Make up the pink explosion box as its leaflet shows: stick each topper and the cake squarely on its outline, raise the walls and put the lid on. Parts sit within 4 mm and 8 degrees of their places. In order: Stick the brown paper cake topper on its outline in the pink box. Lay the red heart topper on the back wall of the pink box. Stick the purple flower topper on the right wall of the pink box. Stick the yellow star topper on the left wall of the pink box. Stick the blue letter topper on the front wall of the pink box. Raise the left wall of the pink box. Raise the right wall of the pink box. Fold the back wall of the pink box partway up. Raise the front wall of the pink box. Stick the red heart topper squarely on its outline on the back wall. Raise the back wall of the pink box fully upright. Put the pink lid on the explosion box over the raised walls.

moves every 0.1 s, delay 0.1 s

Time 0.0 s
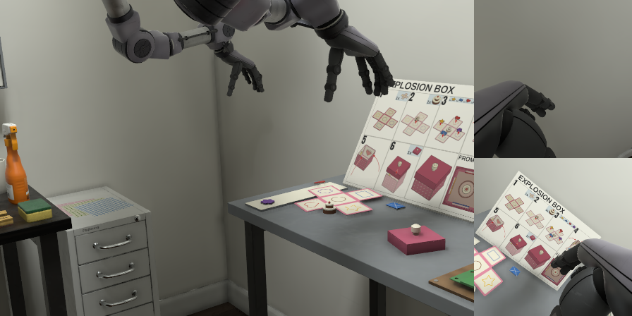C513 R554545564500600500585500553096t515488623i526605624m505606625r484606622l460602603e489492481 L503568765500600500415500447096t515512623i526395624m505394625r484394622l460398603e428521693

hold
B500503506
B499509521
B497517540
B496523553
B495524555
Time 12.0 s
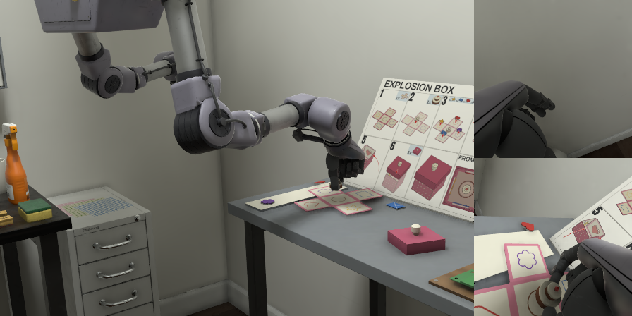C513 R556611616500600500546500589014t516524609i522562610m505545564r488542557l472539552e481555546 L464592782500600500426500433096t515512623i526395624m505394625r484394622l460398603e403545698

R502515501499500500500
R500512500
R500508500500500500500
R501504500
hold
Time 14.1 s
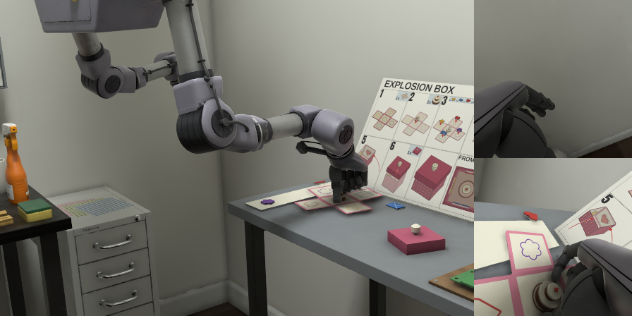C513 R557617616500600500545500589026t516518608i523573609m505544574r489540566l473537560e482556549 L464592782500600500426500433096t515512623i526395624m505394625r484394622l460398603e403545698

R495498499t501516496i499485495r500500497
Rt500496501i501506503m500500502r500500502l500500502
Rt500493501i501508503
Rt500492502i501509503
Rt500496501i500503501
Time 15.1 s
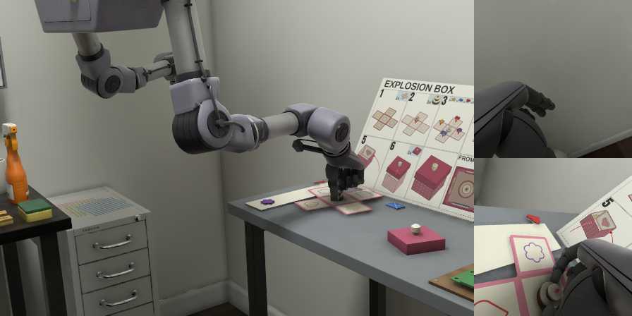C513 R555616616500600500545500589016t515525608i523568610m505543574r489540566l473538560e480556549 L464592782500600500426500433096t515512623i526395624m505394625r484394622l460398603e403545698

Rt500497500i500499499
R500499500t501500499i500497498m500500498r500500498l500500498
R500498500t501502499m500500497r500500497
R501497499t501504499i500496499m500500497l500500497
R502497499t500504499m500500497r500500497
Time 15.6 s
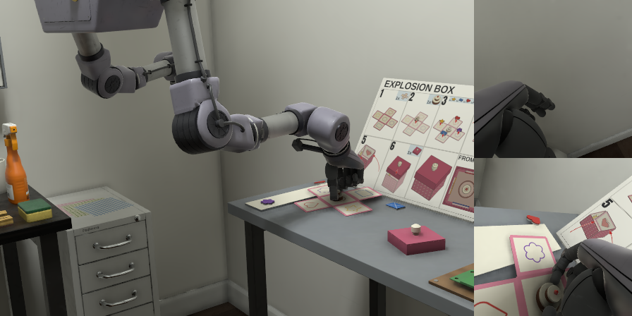C513 R555616616500600500545500589015t516524608i523565609m505543572r489540564l473538558e480556549 L464592782500600500426500433096t515512623i526395624m505394625r484394622l460398603e403545698

R502498499t500504499m500500497r500500497l500500498
Ri500496499m500500497l500500498
Rt500504499m500500497r500500497l500500498
Rm500500497l500500498
Rm500500497r500501498l500501498
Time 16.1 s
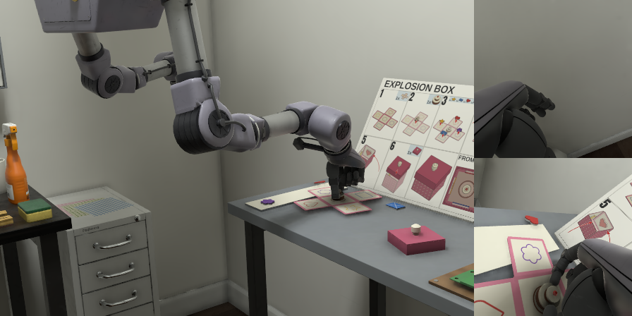C513 R555615616500600500545500589014t515526608i522565609m505544567r489540559l473538555e480555548 L464592782500600500426500433096t515512623i526395624m505394625r484394622l460398603e403545698

R500501500
R501503500
R501504500m500501499r500501499l500501499
R500505500
R500506500
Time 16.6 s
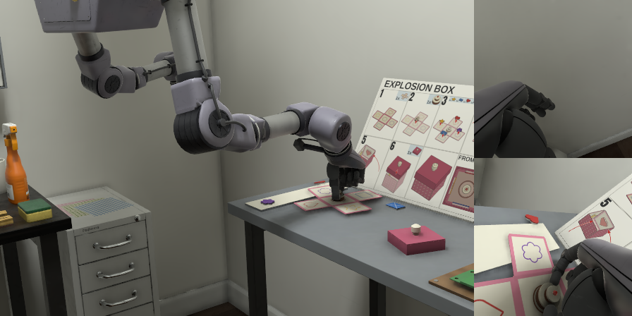C513 R556616616500600500545500589014t515526608i522565609m505544565r488542558l472539552e480556548 L464592782500600500426500433096t515512623i526395624m505394625r484394622l460398603e403545698

hold
hold
hold
R500501500
R500498500
R500495499
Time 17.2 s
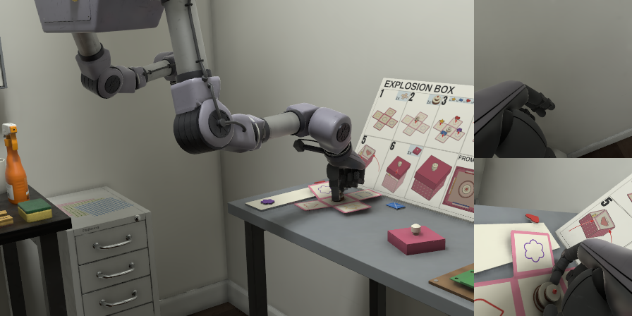C513 R556616616500600500545500589014t515526607i523565609m505544564r488542557l472539552e480556548 L464592782500600500426500433096t515512623i526395624m505394625r484394622l460398603e403545698

R499493499
R499492498
R499493499
R499495499
hold
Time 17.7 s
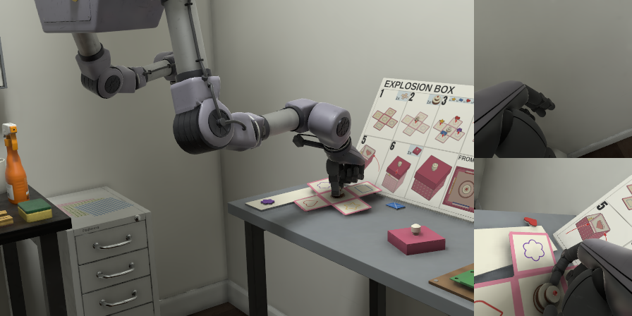C513 R555613615500600500545500589014t515526608i522565609m505544564r488542557l472539552e480555547 L464592782500600500426500433096t515512623i526395624m505394625r484394622l460398603e403545698

hold
hold
R500493499498500501500
R500485496496501502500
R499480488494501502500
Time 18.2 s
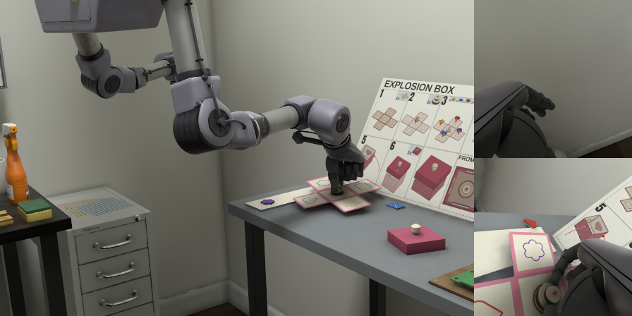C513 R555611614499600498546502589014t515526608i522565609m505544564r488542557l472539552e480555546 L464592782500600500426500433096t515512623i526395624m505394625r484394622l460398603e403545698

R498482480493501503500
R497486473493501503500
R497489471494501503500
R496493469495501502500
R496495469496501502500
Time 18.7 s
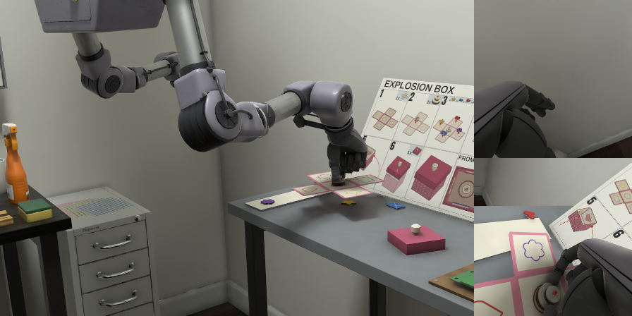C513 R554603602495599487547514587014t515526608i522565609m505544564r488542557l472539552e484551536 L464592782500600500426500433096t515512623i526395624m505394625r484394622l460398603e403545698

R495497468
R496498469
R496500472
R497500479
R498500488
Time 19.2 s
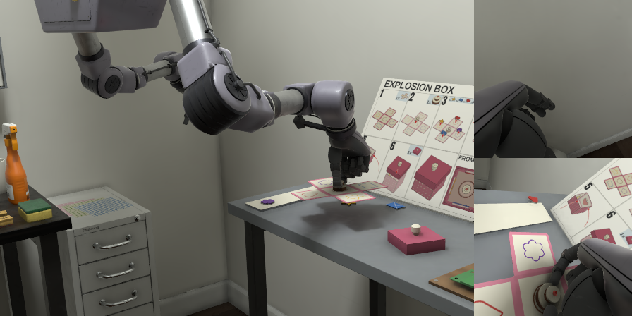C513 R552602587494599484548517586014t515526608i522564609m505544564r488542557l472539552e488539517 L464592782500600500426500433096t515512623i526395624m505394625r484394622l460398603e403545698

hold
hold
hold
hold
R500508498
R499517497
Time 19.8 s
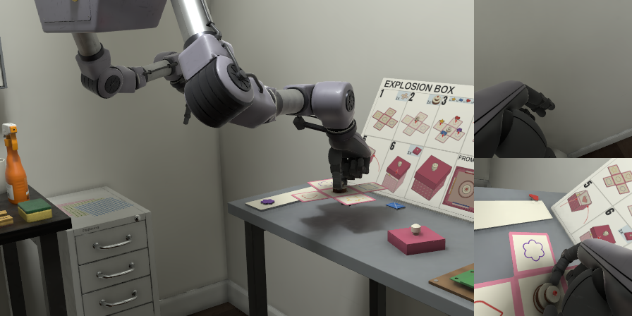C513 R552602585494599485548517586014t515526608i522564609m505544564r488542557l472539552e490535513 L464592782500600500426500433096t515512623i526395624m505394625r484394622l460398603e403545698

R498524496
R499525497500501499500
R500523498
R500519499
R500515499
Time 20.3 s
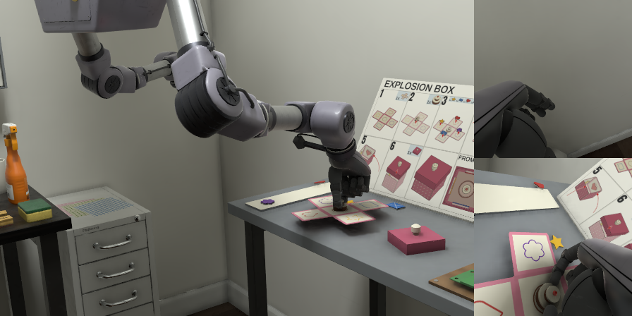C513 R551613583494599485548516586014t515526608i522564609m505544564r488542557l472539552e484540518 L464592782500600500426500433096t515512623i526395624m505394625r484394622l460398603e403545698

R500511500
R500506500
hold
hold
hold
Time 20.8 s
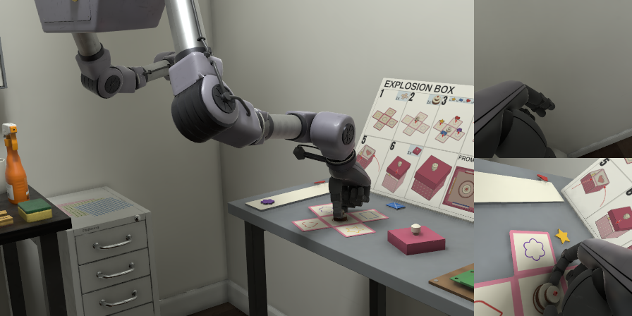C513 R552617583494599485548516586014t515526608i522565609m505544564r488542557l472539552e483543521 L464592782500600500426500433096t515512623i526395624m505394625r484394622l460398603e403545698

Rt501503499i500497500
R500499500t500501500i500499500
Rt500499500i500501500
R500498500
R500496500t500499500
R500491502500499500500t500498500i500501500
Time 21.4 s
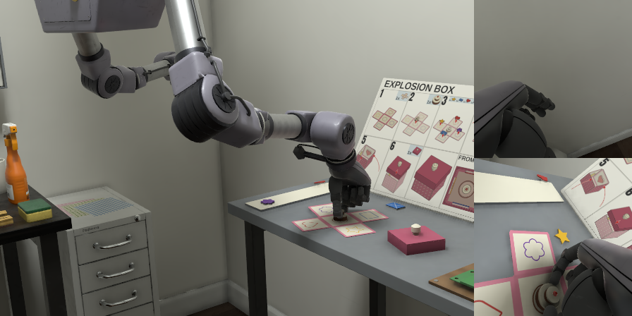C513 R551617583494599485548516586015t515525608i523566610m505544564r488542557l472539552e483543521 L464592782500600500426500433096t515512623i526395624m505394625r484394622l460398603e403545698

R500480514501498500500t500497500i500503500
R500470528502496500500t500494501i500507500m500499503r500499503l500499502
R501473542503494500500t501497500m500499506r500499505l500499504
R501482550503493500500m500499507r500498506l500498505
R500489554503493500500m500500506r500499505l500499505
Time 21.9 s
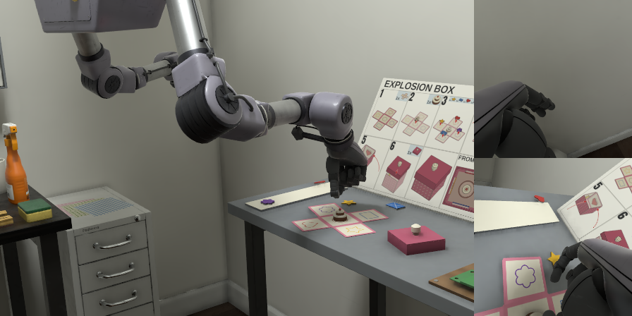C513 R551607593495599487544514589023t515520609i523571610m505543567r488541560l473539554e484545525 L464592782500600500426500433096t515512623i526395624m505394625r484394622l460398603e403545698

R500493556503492500500m500500504
R501496555503493500500r500500502
R501498555503493499500l500500501
R501500556503493499500r500500501
R500501555503493499500
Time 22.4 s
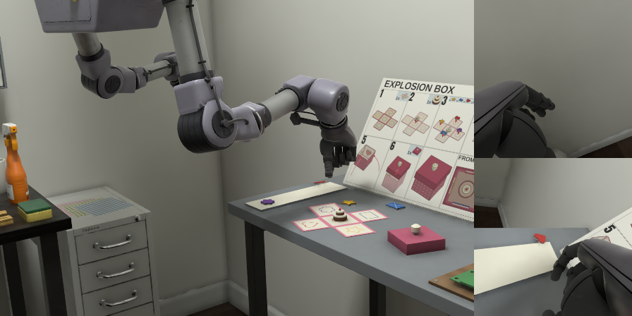C513 R551603622497600492532509594023t516520608i523573610m505543574r489540565l473538559e482557555 L464592782500600500426500433096t515512623i526395624m505394625r484394622l460398603e403545698

R501502556504493499500
R501504554504492499500
R500505545504492498500m500500501
R500505534504492498500
R500504518503494499500
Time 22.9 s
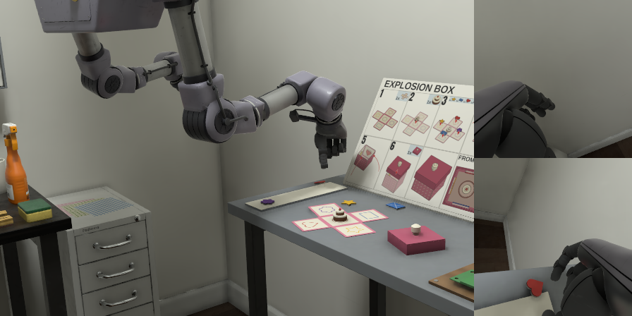C513 R551605649499600498519502598023t516520608i523573610m505543574r489540566l473538559e482557582 L464592783500600500426500433096t515512623i526395624m505394625r484394622l460398603e403545698

hold
hold
hold
hold
R500500500
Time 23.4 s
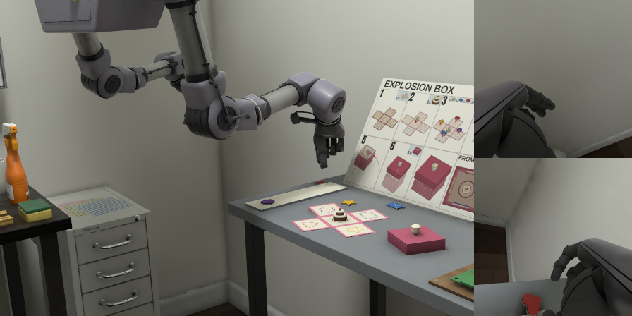C513 R550606654500600500513500599023t516520608i523573610m505543575r489540566l473538559e483557585 L464592782500600500426500433096t515512623i526395624m505394625r484394622l460398603e403545698

R499504501497500497500
R498511503491500493500
R497518504487500491500
R498521503488500491500
R499521500491499493500
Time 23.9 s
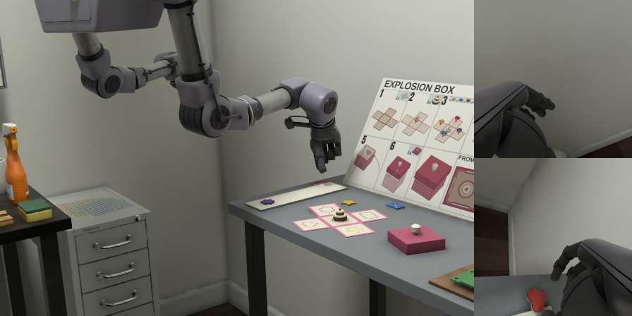C513 R550611655509599488514510598023t516520608i523573610m505543575r489540566l473538559e480556590 L464592783500600500426500433096t515512623i526395624m505394625r484394622l460398603e403545698

R500519498
R501513498
R501506499
hold
hold
